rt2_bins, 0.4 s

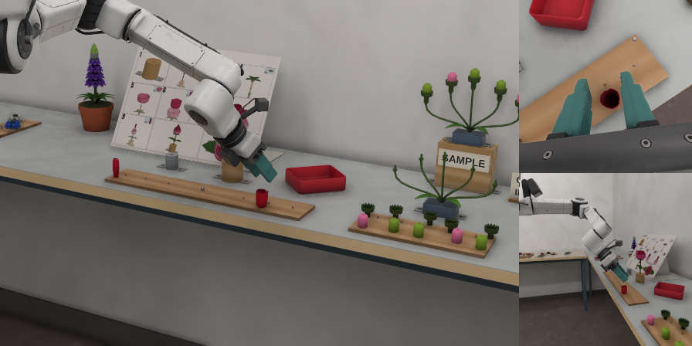R 760 -393 849, 49 -45 -75, -68 -74 0, 35. Camera -987 -633 1424, 94 13 -31, 15 -99 3

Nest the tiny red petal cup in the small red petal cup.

0 127 127 127 128 128 130 161
